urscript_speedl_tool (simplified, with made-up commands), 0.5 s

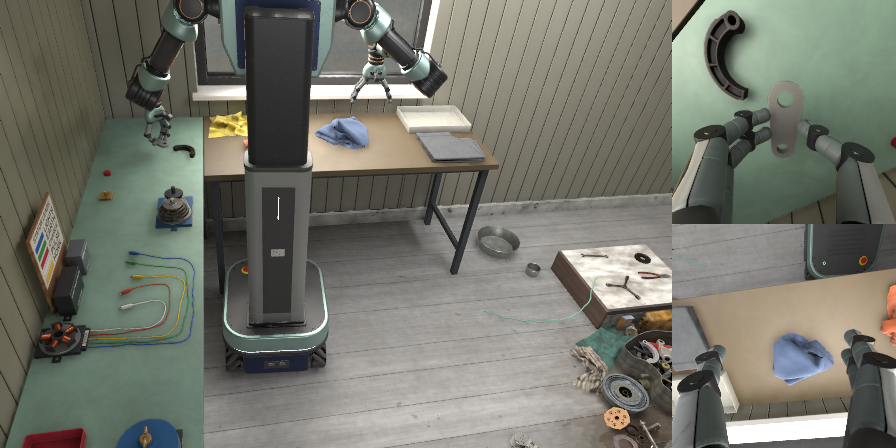R 207 848 1902, 0 100 0, -99 0 -12, 126, tips 0 -75 146, 12 74 147, -12 74 147. L -620 1050 1822, 0 100 0, -48 0 -88, 27, tips 0 23 145, 12 -22 146, -12 -21 146. Base. Camera 1123, 5 61 79, 100 -8 0

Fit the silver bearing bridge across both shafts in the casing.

right: speedl(in_tool([-0.004, -0.001, 0.002, 0.00, 0.00, 0.00]), a=5)
right: rq_move(0)
right: set_thumb([0.000, 0.000, 0.000])
right: set_index([0.000, 0.000, 0.000])
right: set_middle([0.000, 0.000, 0.000])
left: speedl(in_tool([0.000, -0.003, 0.001, 0.00, 0.00, 0.00]), a=5)
left: rq_move(230)
left: set_thumb([0.000, 0.000, 0.000])
left: set_index([0.000, 0.000, 0.000])
left: set_middle([0.000, 0.000, 0.000])
set_base([-0.087, 0.079, 0.352])
